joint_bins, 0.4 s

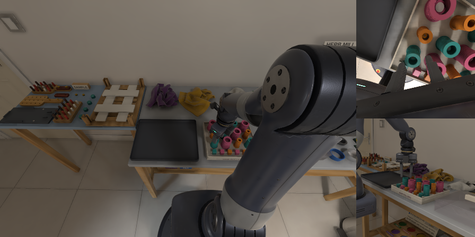R joints 6 19 112 0 48 -48, 384 -32 893, 1 0 -100, 67 -74 0, 40. Torso joints 451. Base. Head 0 50. Camera 18 154 1472, 64 0 -77, 0 -100 0

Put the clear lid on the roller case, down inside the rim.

173 129 106 129 149 45 93 128 128 128 128 128 128
